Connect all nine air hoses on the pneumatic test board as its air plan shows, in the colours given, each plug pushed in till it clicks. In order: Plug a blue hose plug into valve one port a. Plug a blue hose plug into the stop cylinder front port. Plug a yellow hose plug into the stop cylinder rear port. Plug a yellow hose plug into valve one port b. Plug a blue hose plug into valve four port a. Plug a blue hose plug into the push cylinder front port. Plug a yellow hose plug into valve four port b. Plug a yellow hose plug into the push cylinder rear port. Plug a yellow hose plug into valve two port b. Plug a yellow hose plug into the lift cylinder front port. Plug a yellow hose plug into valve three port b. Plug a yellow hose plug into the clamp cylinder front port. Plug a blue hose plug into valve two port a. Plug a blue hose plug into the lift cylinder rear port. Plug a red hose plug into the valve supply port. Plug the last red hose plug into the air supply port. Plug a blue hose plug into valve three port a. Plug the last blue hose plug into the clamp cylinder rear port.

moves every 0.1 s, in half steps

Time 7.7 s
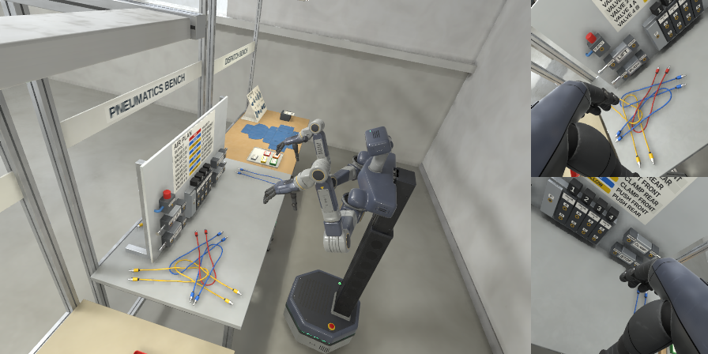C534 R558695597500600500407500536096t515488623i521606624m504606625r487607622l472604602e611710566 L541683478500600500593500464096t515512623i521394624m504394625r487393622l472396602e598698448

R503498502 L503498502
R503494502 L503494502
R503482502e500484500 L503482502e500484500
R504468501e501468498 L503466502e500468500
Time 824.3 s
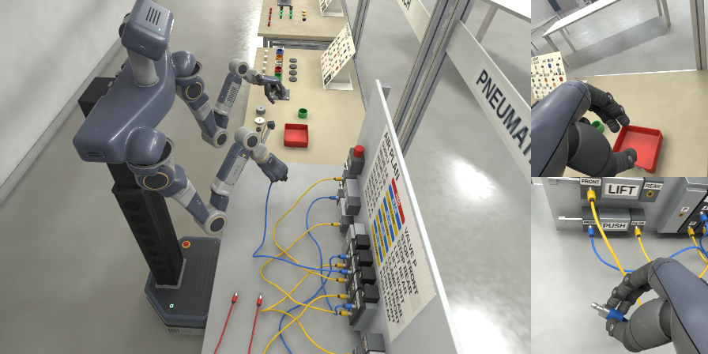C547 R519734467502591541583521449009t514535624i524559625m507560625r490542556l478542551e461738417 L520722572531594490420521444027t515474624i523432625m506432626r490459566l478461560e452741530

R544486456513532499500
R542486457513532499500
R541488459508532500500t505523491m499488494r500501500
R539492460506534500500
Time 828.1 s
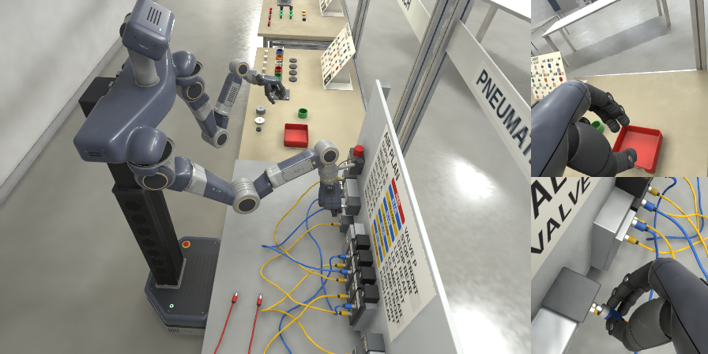C547 R573741435529590531495534406007t515536624i524558625m507558624r490543556l478542551e489714423 L520722572531594490420521444027t515474624i523432625m506432626r490459566l478461560e452741529

hold
Rt504522492i498489496m499488495
hold
R500498497
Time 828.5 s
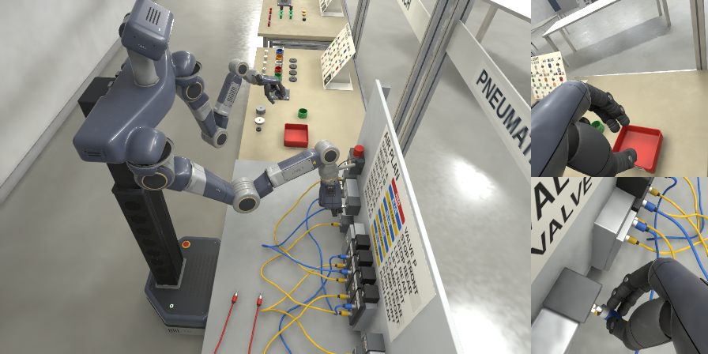C547 R573741435529590531495534406006t514537624i524557625m506558625r490543556l478542551e490713423 L520722572531594490420521444027t515474624i523432625m506432626r490459566l478461560e452741529

hold
hold
R501496496
R501492496
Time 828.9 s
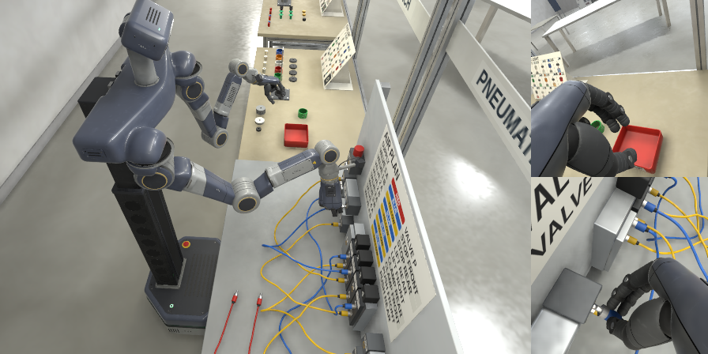C547 R573741435529590531495534406005t514537624i524557625m506558625r490543556l478542551e490713423 L520722572531594490420521444027t515474624i523432625m506432626r490459566l478461560e452741529

R501488496
R503488494
R503488494
R500492494t502514493i498492497m500495498
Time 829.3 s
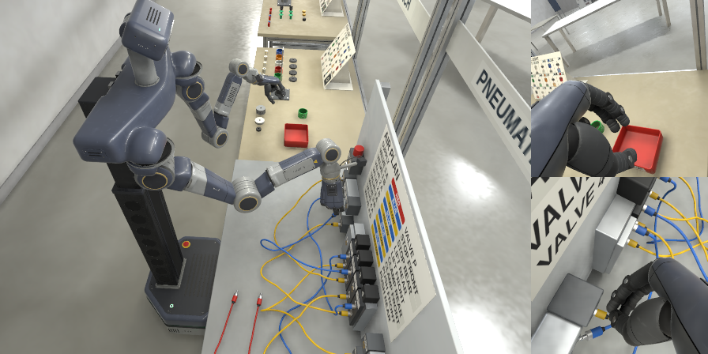C547 R574739434529590531495534406000t516546621i523553624m506551622r490543556l478542551e491712423 L520722572531594490420521444027t515474624i523432625m506432626r490459566l478461560e452741529

R504492496t499492503i501503502m500504503r500498505l501498504
R511496497t499496503i501500502m500501503r500497510l501497509
R510498499i501499501m500499502
Rt500501501i500496500m500497501
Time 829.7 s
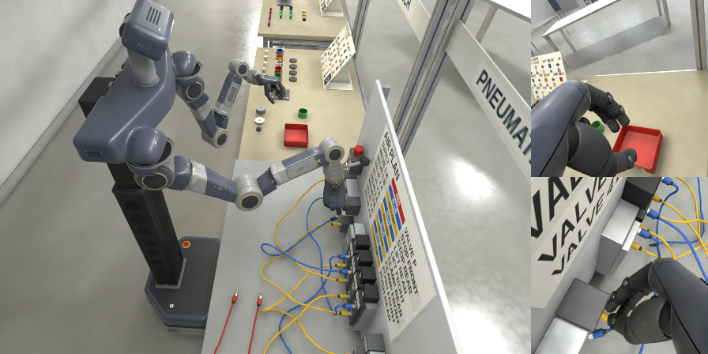C547 R577738434529590531495534406000t515541624i524553625m506552625r490540565l479539559e492710423 L520722572531594490420521444027t515474624i523432625m506432626r490459566l478461560e452741529

Rt501507498i499496499m500497499r500500501l500500501
Rt502517493i498491497m500493496r500500497l500500498
Rt503525488i497488494m499489493l501500497
Ri497488495r500500497
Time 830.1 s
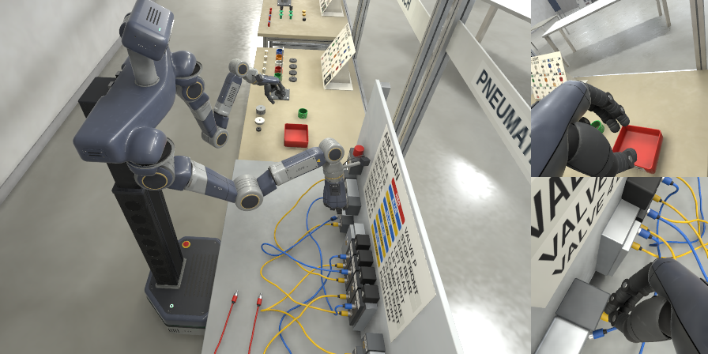C547 R576738434529590531495534406000t515546623i524550625m506551624r490540563l479539557e492710423 L520722572531594490420521444027t515474624i523432625m506432626r490459566l478461560e452741529

Rr500500497l501501497
Rt503521490r500500497
Rr500500497l500500498
Rr500500497l500500498
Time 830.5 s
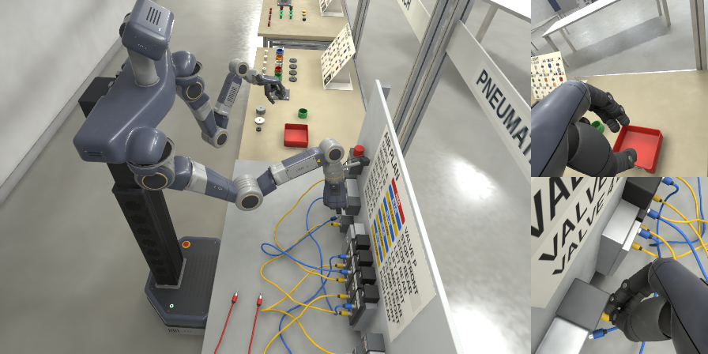C547 R576738434529590531495534406000t515547623i525550625m505550624r490540560l479540554e492710423 L520722572531594490420521444027t515474624i523432625m506432626r490459566l478461560e452741529

Rm500490495l500500498
Rr500501498l500501498
R496500499t503518491i496491495m500492495
R493500499t501506496i498498498m500500498r500500502l501500502
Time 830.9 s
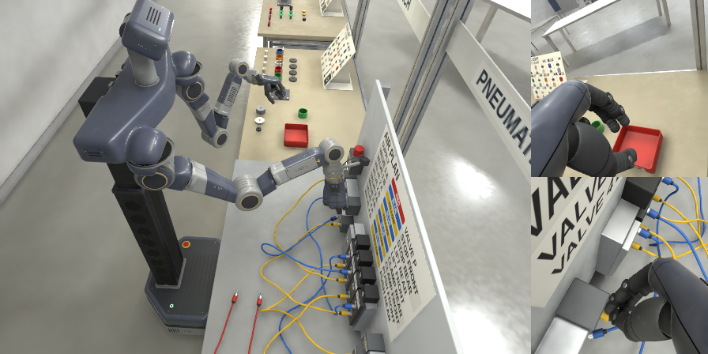C547 R576738434529590531495534406000t516547623i524551625m507551624r490541558l479540552e492710423 L520722572531594490420521444027t515474624i523432625m506432626r490459566l478461560e452741529

R490500499t500489501i500510501m500511501r500499506l501499506
Rt499480502i500514501m500513501r500500505l500499504
Ri500514501m500513501r500500504l500499503
Ri500508500m500508501l500500502
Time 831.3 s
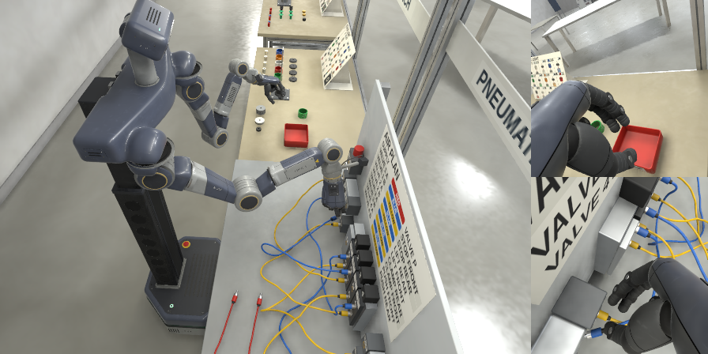C547 R575738434529590531495534406021t515529624i524565626m507564625r491540564l479539557e491711423 L520722572531594490420521444027t515474624i523432625m506432626r490459566l478461560e452741529

Rt500496500r500500502
Rr500500502l500500502
hold
R487494499
R465486499
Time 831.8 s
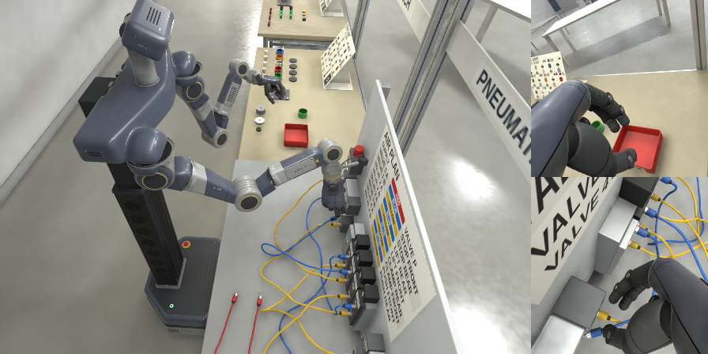C547 R575738434529590531495534406024t515527624i524567626m507567625r491540566l479539559e491711423 L520722572531594490420521444027t515474624i523432625m506432626r490459566l478461560e452741529

R441480503500496500500
R424476512496488501500
R419478519493480501500
R428486524492474503500
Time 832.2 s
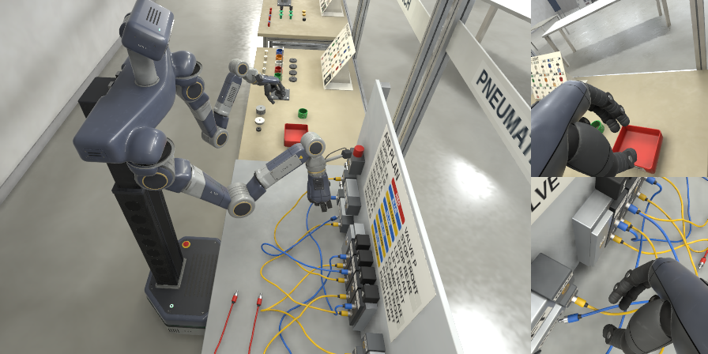C547 R560733437527591531503532405024t515527624i524567626m507567625r491540566l479539560e484720422 L520722572531594490420521444027t515474624i523432625m506432626r490459566l478461560e452741529

R438494526490470501500e461532531
R442496527490468501500e449532554
R442498527490468501500e449528551
R444496526489468500500e451524538
